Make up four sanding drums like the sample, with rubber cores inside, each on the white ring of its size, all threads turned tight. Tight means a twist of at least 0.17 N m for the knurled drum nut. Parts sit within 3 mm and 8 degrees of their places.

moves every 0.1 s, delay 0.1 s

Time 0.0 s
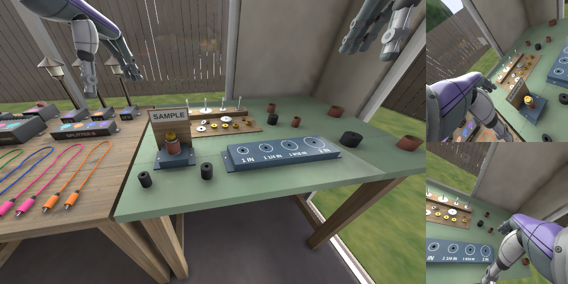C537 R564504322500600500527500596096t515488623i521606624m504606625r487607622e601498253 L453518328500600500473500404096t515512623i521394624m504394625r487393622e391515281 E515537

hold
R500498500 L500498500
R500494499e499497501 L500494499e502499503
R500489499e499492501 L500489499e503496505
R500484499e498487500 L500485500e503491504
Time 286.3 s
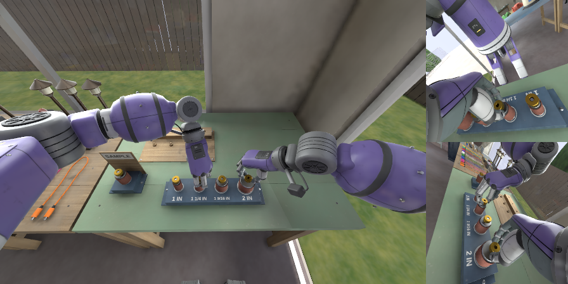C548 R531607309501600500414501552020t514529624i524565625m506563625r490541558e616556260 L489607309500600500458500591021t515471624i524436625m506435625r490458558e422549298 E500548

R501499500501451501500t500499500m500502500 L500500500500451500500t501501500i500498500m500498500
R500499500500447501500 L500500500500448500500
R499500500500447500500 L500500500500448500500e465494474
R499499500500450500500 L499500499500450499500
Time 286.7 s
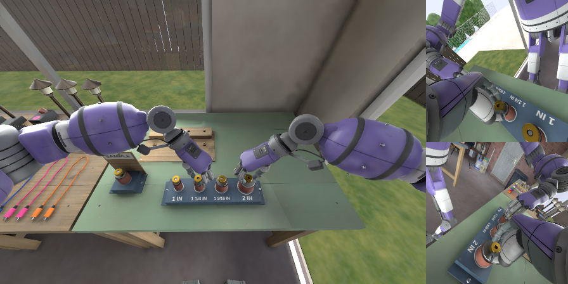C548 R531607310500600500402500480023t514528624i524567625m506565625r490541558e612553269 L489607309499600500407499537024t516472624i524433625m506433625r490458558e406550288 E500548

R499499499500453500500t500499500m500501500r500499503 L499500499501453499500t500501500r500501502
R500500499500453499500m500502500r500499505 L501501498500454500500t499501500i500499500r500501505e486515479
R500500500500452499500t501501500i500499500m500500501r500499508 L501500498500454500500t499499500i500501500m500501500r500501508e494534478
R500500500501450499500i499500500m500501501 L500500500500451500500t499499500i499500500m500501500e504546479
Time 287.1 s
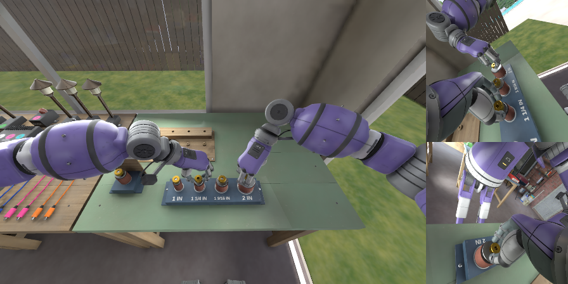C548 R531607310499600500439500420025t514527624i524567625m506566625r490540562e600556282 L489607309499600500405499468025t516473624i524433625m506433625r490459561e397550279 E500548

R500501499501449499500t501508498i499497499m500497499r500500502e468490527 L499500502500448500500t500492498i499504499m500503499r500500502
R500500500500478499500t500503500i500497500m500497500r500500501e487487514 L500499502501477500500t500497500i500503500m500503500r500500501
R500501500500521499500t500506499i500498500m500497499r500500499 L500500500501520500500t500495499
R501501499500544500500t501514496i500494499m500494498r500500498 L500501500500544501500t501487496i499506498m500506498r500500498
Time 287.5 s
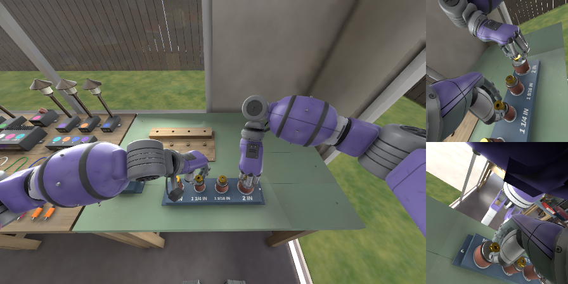C548 R531607310499600500472500404020t515529624i523565625m506564625r490540566e592553290 L489607309499600500423499436020t515470624i524436625m506435625r490460566e398562273 E500548

R501500499500550500500t503523492i499490497m500491496r500500497 L500500501500550500500t502478492i498509497m499509496r500500497
R500500500500550500500t504520493i499491497m500492497r500500497 L500500501499550499500t501482493i499508497m499508496
R500500499500550500500t504519494m499492497r500500497 L501499501499550499500t501482494i499508498m500508497r500500497
R500500499500552501500t504517495r500500497 L501499501500552500500r500500497
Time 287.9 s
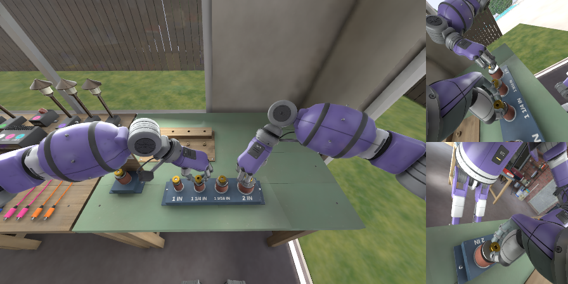C548 R531607310500600501415501448017t514531624i524563625m506563624r490540562e605554278 L489607309499600500400499504017t516468623i524436625m506436624r490460563e400556279 E500548

R500500499500554501500t504516495i498493498m500493498r500500497 L501499500500555500500i499509497
R500500499500554501500t504515495m500494498r500501497e525490468 L501499500499554500500r500499497
R500500499500551501500t503514496m500495498r500501497 L501499499499552500500t499484495i499508497m500507497
R499500498500547501500t503513496i499494498m500496498e511505477 L501499499499549500500t499485495i498507498r500499497
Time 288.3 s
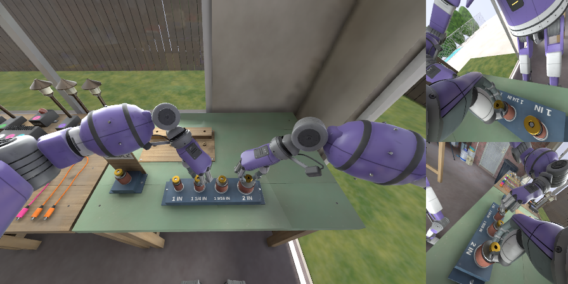C548 R531607310501600500403501524017t515531624i523564625m506562624r490541558e616550265 L489607309500600501432499573017t516468624i524437625m506436625r490459559e413556290 E500548

R498500498500548501500t502512497m500496499r500501498e503523478 L501499499499550500500m500507498e540491524
R499500499500549501500e494535483 L501499499499550500500r500499498
R499499500501540501500r500501499 L501499499499540501500
R499499500502519500500r500501499 L500499499499519501500
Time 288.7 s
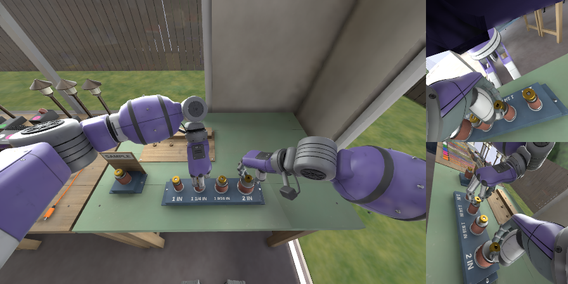C548 R531607309499600499439500579017t514531624i523564625m506562625r490542556e615561258 L489607309500600500493500600017t515469624i523437625m507436625r490458556e428553299 E500548

R499499500501505500500t504513497i499495499 Lt500486496m499506498r500499499
L500499499i499506498
Rt504512497m500497499 L500499499500501500500
Rt503510497i500495499 Lt500487496
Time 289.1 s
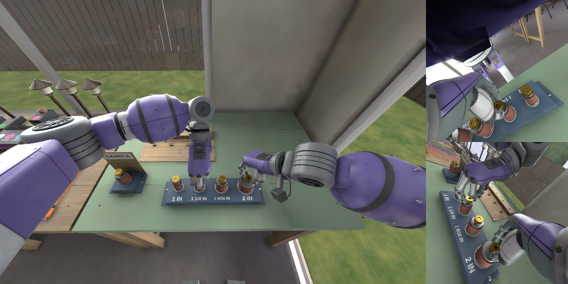C548 R531607309499600500442500582018t515531624i523564625m506562625r490543556e614562258 L489607309500600500497500600018t515469624i523437625m506436625r490457556e430553299 E500548

Rt503509498i500496499m500498499 Li500505499m500505498
R499500500500489500500t501504499i500498500m500499500 L500499499500489500500t500493498i500503499m500503499
R498500499500468499500t500501500i499500500m500499500e506481505 L500499499500469500500t500499500i499500500m500501500
R498500499500455500500t499499500i499501500m500501500e506471512 L500500500500455500500t500501500i499499500m500499500
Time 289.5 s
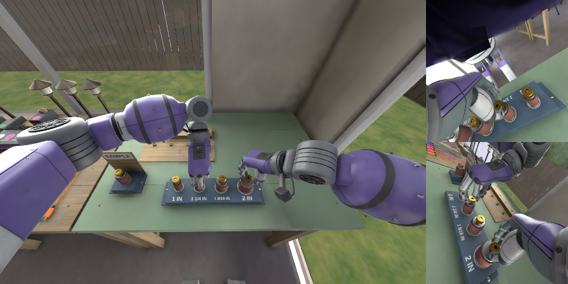C548 R531607309500600500426501568019t516530624i524564626m506563625r490543556e615558259 L489607309500600500477500597019t515469624i523436625m506436625r490457555e425554297 E500548

R500500500500452500500t499499500i500502500m500502500 L500500500500451500500t500502500i500498500m500498500
R500500501501454500500t500498500i500503500m500502500 L500500500500453500500t501502500i500498500m500497500e463501479
R500500500500450501500t500498500i500503500m500503500 L500500500500450500500m500498500
R500500500500446501500i500501500 L499500500500447499500i500500499
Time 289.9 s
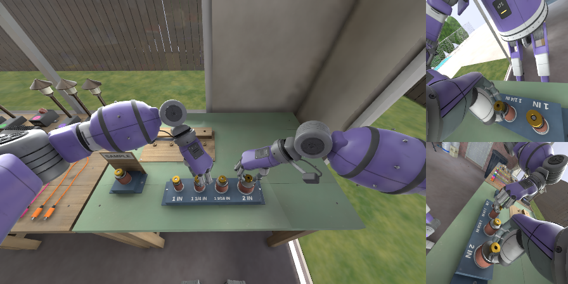C548 R531607309500600500400500502024t515527625i523567625m506565625r490543556e613554267 L489607309499600500418499557024t515472624i523434625m506433625r490457555e409555288 E500548

R499499500500446500500t500498500r500499503e473505534 L499500500500447499500i500501500
R499499499500448499500m500501500r500498506 L499500500500449499500
R500500499500448499500r500497507 L501500499501449500500i500500501r500501503e481509476
R500501499500450499500r500499506 L501501498500451500500t500501500m500499500e493530475
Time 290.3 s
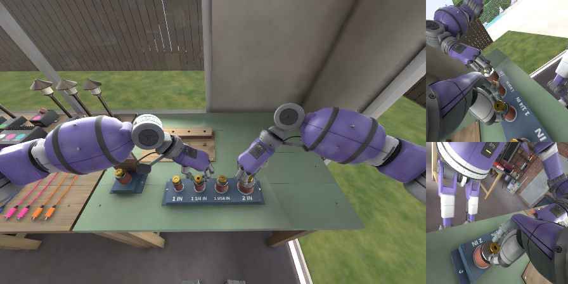C548 R531607310499600501428500431027t515526625i523567625m506567625r490541561e601556281 L489607309499600500401499483024t515473624i523434625m506433625r490457556e398556277 E500548

R500500500500447499500t500503500i501498500m500498500r500500505 L500500499500448500500t499500500i501499500m501500500r500503510e503539477
R500499500500446499500t501508498i500497499m500497499r500500502e465491529 L499500501501446500500t500493499i500502499m501504499r500502507
R500500500500470499500t500503500i500498500m500498500r500500502e482487518 Lt500498500i501502500m500502500r500501506
R501500500500513499500t500504499i500498500m500498500 L501500501500512500500t500497499i500501500m500502499
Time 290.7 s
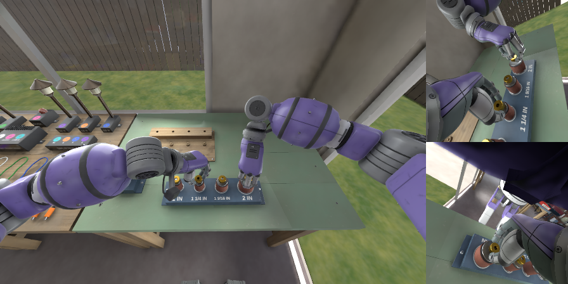C548 R531607309499600500485500401021t516529624i524565625m506565625r490540565e590555291 L489607309500600499432500427021t515470624i523435625m507435625r490460564e400568271 E500548

R501501499500543499500t501513497i499494499m500495499r500500498 L500501500500544501500t501489497i499505499m500505498r500500499
R501500499500552500500t502522493i499490497m500491496r500500497 L500499500500552500500t502479493i498509497m500509496r500500497e494473512
R500500499500551500500t503521493i499490497 L500499501500551499500t502478492i499510496m499510496
R500500499500552500500t504519494r500500497 L500499501500552499500i499511497m499510496r500500497
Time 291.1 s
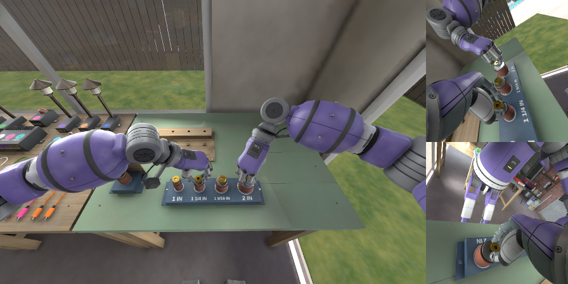C548 R531607310500600501432500426017t513531624i524564625m506563624r490540564e598554285 L489607309499600500403499477018t516468623i523436625m506436624r490460563e398562274 E500548

R500500499500554501500t504515495i498492497m500495498r500500497 L501499501500553499500t501480493r500500497
R500500499500555501500t504514496i498492498m500496499 L501499500499554500500
R500500499500554501500t504513496i498493498r500500497 L501499500499555500500t500482494i498510497m500508497r500499497
R500500499500551501500m500497499 L501499500499552500500t500483494i499508497
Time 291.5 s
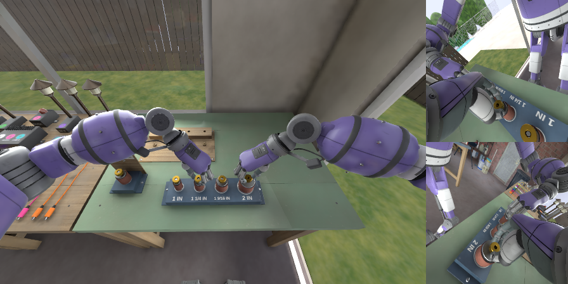C548 R531607310501600500400501497017t514531624i524564625m506562624r490540560e612552271 L489608309500600500415500553017t516468623i524437625m505437624r490460560e407560284 E500548

R499500498500548501500t504511497i499493498m500497499r500501497e511507477 L501499499500549500500t499485495i499508498m500506498r500499497e536490528
R498500498500549501500e502524479 L501499499500550500500t499486496i499507498
R499500499500549501500t504510497i499494498e494535483 L501499499500550501500t499487496i499506498m501505498r500499498
R499500499501524501500t502505499i499498500m500499500 L501499499500524501500t500494498i499503499m500503499r500499500
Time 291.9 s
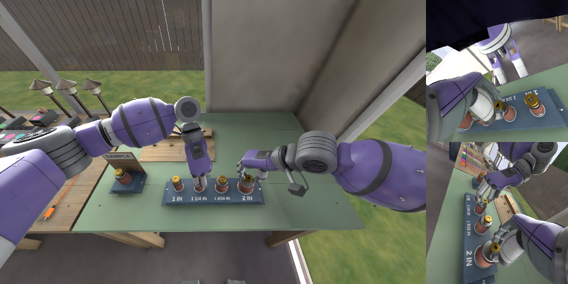C548 R531607309500600499430501572017t514531624i524563625m506562624r490541557e615559259 L489607309500600500482500598018t515469624i524437625m506437624r490458557e426556297 E500548

R499500499501484500500t500501500i500501500m500501500r500499501e503491502 L500499499499484501500t501500500i500499500m499500500r500500501
R499500499500459499500t500499500i500501500e505473513 L499499499500459500500t500501500i500499500m499499500
R499500500500454500500t500499500i500502500m500501500 L499499500500454500500t500501500i500498500m500498500r500501501
R500499501501453501500t500498500i500503500m500502500 L500500500500452500500t501501500i500498500m500497500
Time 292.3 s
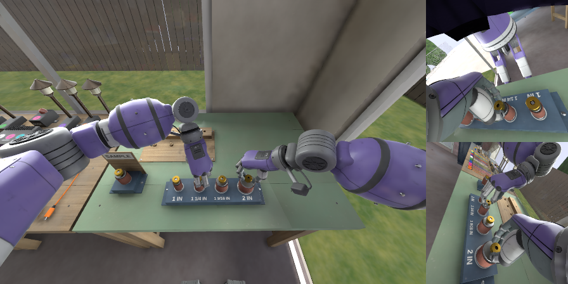C548 R531607309501600500407501536021t514528624i524565625m506564625r490540558e616553262 L489607309500600500443500582021t515471624i524435625m505435625r490458558e417557292 E500548

R500500501500449501500 L500500500500449500500m500498500e462501474
R500500500500446500500t500499500i500501500 L499500500500447500500m500500499
R499499500500446500500t500499500r500500503 L499501500500447500500m500501500
R499499500500449500500t501499500m500501500r500500505e470504535 L500500499500450499500t500500499
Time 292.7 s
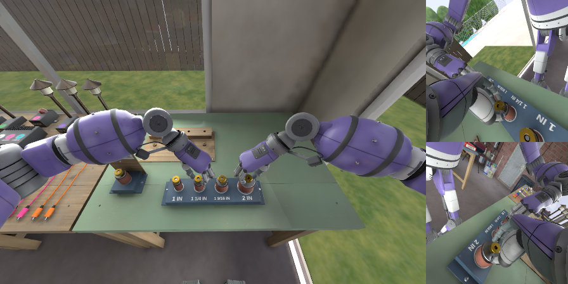C548 R531607310499600501408500461024t514527624i524567625m506566625r490540559e608556274 L489607309499600500402499518023t516472624i524434625m505434624r490459558e402557281 E500548

R500500499500448499500t501499500r500500505 L501500498500449499500t499501500m501499501r500501503e483513474
R500500499500446499500t501501500i500499500m500500501r500500505 L500501499500447500500m501499501r500501508e493527475
R500500500500446499500m500501501 L499501500501447500500t499497501i500504501m501503501
R500500500501447499500t501508498i499496499m500497499r500500501e465491528 L500500501501447500500i500504500
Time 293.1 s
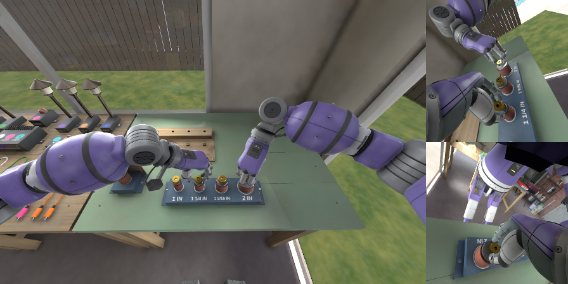C548 R531607309498600500454499411025t515527624i524567625m506567625r490540565e597556285 L489607309499600499412499452024t515473624i524434625m506433625r490460563e398563273 E500548

R500500500501478499500t501516496i499492498m500493497r500501498e487487513 L501498501501478500500t500496499i499502499m500503499
R501500500500522499500t502524492i499489497m500489496r500500497 L500500500500522500500t501490497i499504498m500504497r500500498
R501501499499547499500i499488497r500500497 L500501500500546501500t501489497m500504498r500500497
R501500499499551500500t504521492i498488496m500492497r500500497 L500500500500551500500t501487496i499505499m500506498
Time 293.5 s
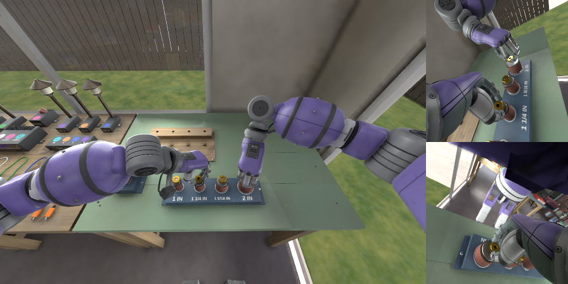C548 R531607310499600501461500408016t513532623i524564625m506563624r490541563e592553290 L489607309499600500416499446019t515470624i524436625m506436625r490460565e399566271 E500548

R501500499500551500500t506521493r500500497 L500500500500551499500t501482494i499508498m500508497r500500497
R500500499500553500500t506519494i498490497m500493498r500500497 L500499501499552499500r500500497
R500500499500554501500t506516495i498491497m500495498r500501497 L501499500499553500500t501483495i499509498m499508497
R500501499500555501500t506515496i498492498m500496499r500501497 L501499500500555500500t501485495i499508498r500499497
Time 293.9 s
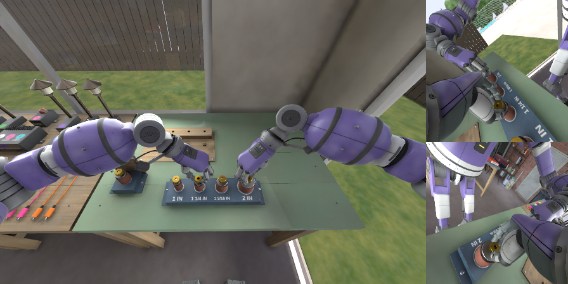C548 R531607310500600500408501462016t513532624i524564625m506562624r490541559e606554277 L489607309500600500402500519017t516469624i524436625m507436625r490460561e401560278 E500548

R500500498500554501500t505513496i499493498m500497499 L501499500500554500500
R500500498500551501500t505513496m500498499r500501498 L501499500500551500500t500486496i499506498m500506498r500499497e538494529
R499501498500548501500t504511497i499494498e508513476 L501499499500548501500t500488496m501505498e536488528
R498501498500548501500r500501499e499531478 L500500499500548501500t499488497m501504499r500499498
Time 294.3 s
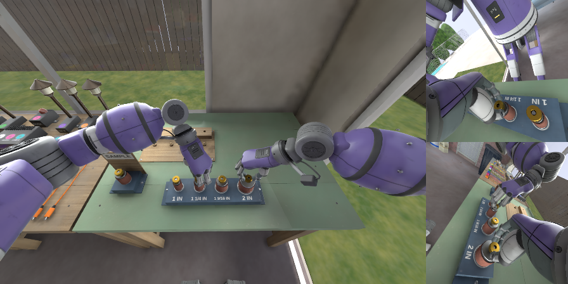C548 R531607310501600500411501545017t514531624i524564625m506562624r490542556e616554261 L489607309501600500451500587017t516469624i524437625m506437625r490458557e419558293 E500548

R499500498500548501500t504510497 L500499499500548501500t499491498i499504499m500503499e537488521
R499500499501516501500t502504499i500498500m500499500 L500499500500516501500t500496499i500502500m500501500
R498500499501476501500t501500500i501500500m500500501e504486505 L500500500500476501500t501500500i500499500m499500500r500501501e483499493
R498500499500456500500t500499500i500501500m500501500e504475514 L499500499500455501500t500501500i500499500m500499500
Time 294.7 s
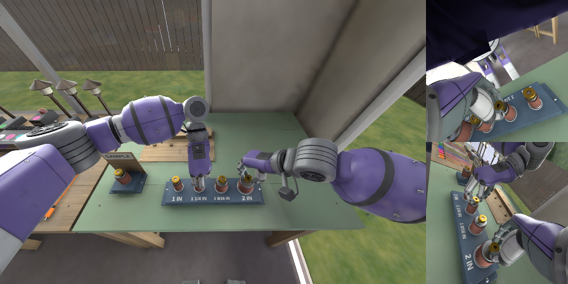C548 R531607309500600500421500562019t514530624i524565625m506563624r490543556e616557259 L489607309500600500469500595019t515470624i524436625m506436625r490458556e423555296 E500548

R499500500500453500500t500498500i500502500m500502500 L499500499500453501500t500501500i500498500m500498500
R500499501500452500500m500502499 L499500500500451500500t500502500i500497500m500497500
R500499500500448501500 L499500500500448500500
R499499500500445501500 L499500500500446500500e463497471
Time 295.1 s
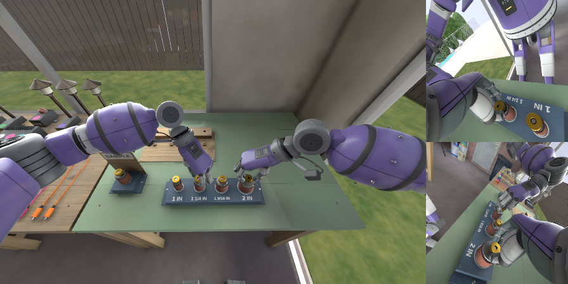C548 R531607309500600500400500504023t514528624i524566625m506565624r490543556e614554265 L489607309499600500419499558024t515473624i524434625m506434625r490459557e412556289 E500548

R499499500500447500500t500499500m500501501r500498504 L500500500500447500500m500499500r500501503
R499500500500448500500t500499500 L500500499500448499500t500501500r500501506
R500501499500447499500 L500501498500448499500m500499500e485519473
R500500499501446499500t501502500i499498500m500499500r500499507 L501501498501447500500t500497500i499503500m500503500r500500506e498539473
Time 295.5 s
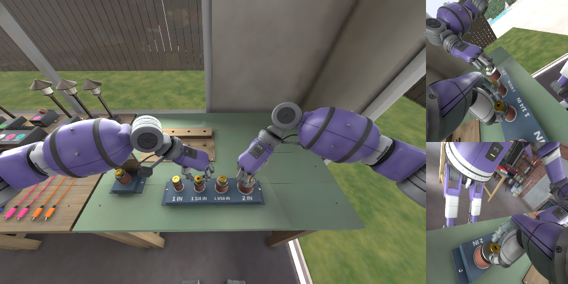C548 R531607309499600500434499425025t514527624i524567625m506567625r490541559e599557282 L489607309499600499403499474026t515474624i524433625m506433625r490460562e398559275 E500548

R500500500501446499500t501501500i499499500m500499500e465495530 L500501500501447500500i499501500m500501500
R500500500500451499500t501509498i499496499m500496499r500500503e469486527 L500499501501451500500t501489498i499504499m500505499r500500501e514532490
R500500500500490499500t501517495i499492498m500493498r500501498 L500499502501489500500t500499500i500501500m500501500r500500501
R501500500500531499500t502523492i499490497m499491496r500500497e521497487 L500500500500531501500t500492498i500504499m500504499r500500499
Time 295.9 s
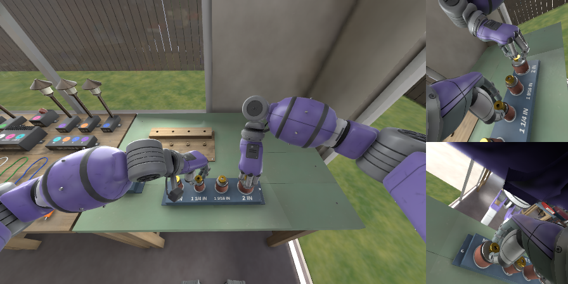C548 R531607310499600500481500402019t515530623i523565625m506563624r490540564e590554291 L489607309500600500430500429020t516470624i523435625m506435625r490460565e401570270 E500548

R501500499500551500500i499489497r500500497 L500500500500551501500t501484495i499508498m500508497r500500497
R501500499500554500500t504521493i498489497m500492497r500500497 L500500501500553499500t501480493i499509497m500509496
R500500499500555500500 L500500501500555499500t501482494r500500497
R500500499500555501500r500501497 L501499500500556500500i499508498m500508497r500500497
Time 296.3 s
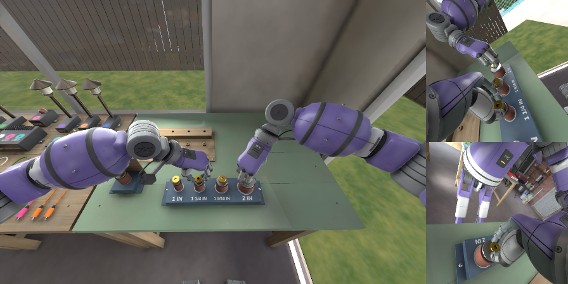C548 R531607310500600501418501443016t513532623i524564625m506562624r490541560e604554279 L489607309499600500400499497017t516468624i524436625m506437625r490460562e400562276 E500548

R500500499500556501500t505519494m500494498 L501499500499557500500t500484495
R500500499500556501500t505517495i499491497m500495498r500501497 L501499500499556500500t500485495m500507497r500499497
R500500499500553501500t505515495 L501499500500553500500i499507498m500507498r500499497
R499500498500548501500t504514496i499492498m500496499r500501498e511507475 L501499499500550500500t500487496m500506498
